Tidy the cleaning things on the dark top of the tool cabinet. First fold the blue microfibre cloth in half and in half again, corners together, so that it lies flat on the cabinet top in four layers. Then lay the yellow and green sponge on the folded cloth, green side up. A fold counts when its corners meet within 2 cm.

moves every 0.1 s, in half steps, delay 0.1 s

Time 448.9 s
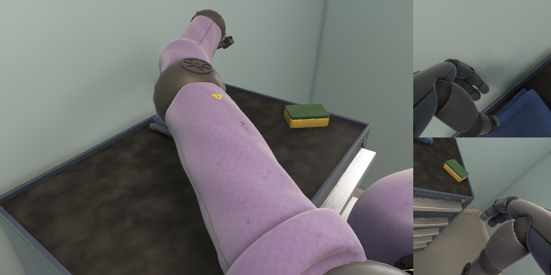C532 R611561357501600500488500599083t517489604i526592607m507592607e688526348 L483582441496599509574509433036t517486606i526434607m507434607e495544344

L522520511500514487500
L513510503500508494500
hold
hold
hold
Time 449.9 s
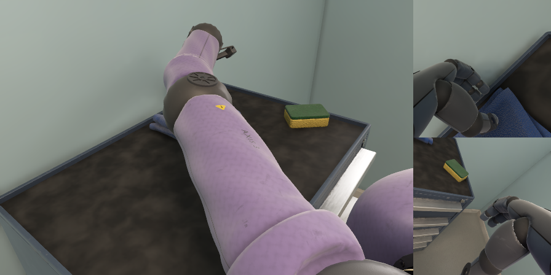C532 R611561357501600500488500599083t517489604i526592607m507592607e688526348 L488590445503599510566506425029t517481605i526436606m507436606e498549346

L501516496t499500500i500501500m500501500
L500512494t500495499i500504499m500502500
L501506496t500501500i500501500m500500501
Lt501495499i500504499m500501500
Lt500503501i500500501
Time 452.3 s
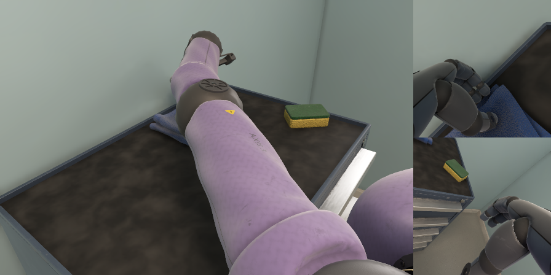C532 R611561357501600500488500599083t517489604i526592607m507592607e688526348 L488593445505600508566503425023t517479606i526441606m507441606e500551347

L505496491t500496500i500505500m500505500
L508498491498500499500t500496500i500505500m500505500
L506498490498500499500t500496500i500505500m500505500
L505496488498500499500t500496500i500505500m500505500
L505498488500500497500t500496500i500505500m500505500
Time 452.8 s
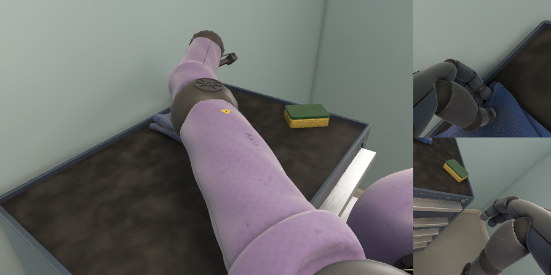C532 R611561357501600500488500599083t517489604i526592607m507592607e688526348 L489593443506600506567501425009t517473606i526448606m507448606e499550346

L503498490500500497500t500496500i500505500m500505500
Lt500496500i500505500m500505500
Lt499495500i500505500m500505500
Lt499495500i500506500m500506500
Lt500493499i500506499m500506499
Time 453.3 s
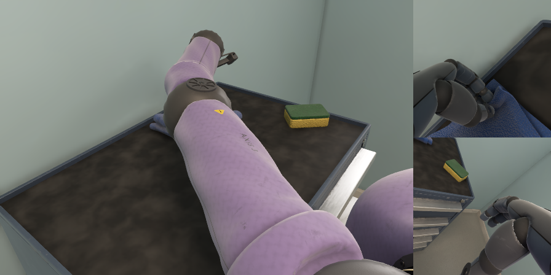C532 R611561357501600500488500599083t517489604i526592607m507592607e688526348 L489593442507600506567500425000t517470606i526454607m507454607e497550346

Li500504498m500503498
Lt501487496i500508496m500506497
Lt501483494i500511494m500507496
Lt501483494
L498492496
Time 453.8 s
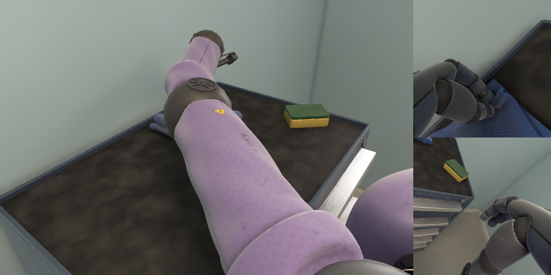C532 R611561357501600500488500599083t517489604i526592607m507592607e688526348 L489593442507600506567499425000t517469607i526455608m507455608e497550346

L497484497
L491480498502500501500
L484486497505502504500
L481496497506502502500
L484506497504500501500
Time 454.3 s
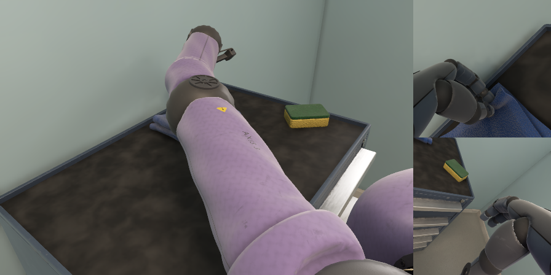C532 R611561357501600500488500599083t517489604i526592607m507592607e688526348 L487590443506600508566502425000t517469607i526455607m507455607e496550345

L490510497
L497504495502500501500
L501498496
hold
hold
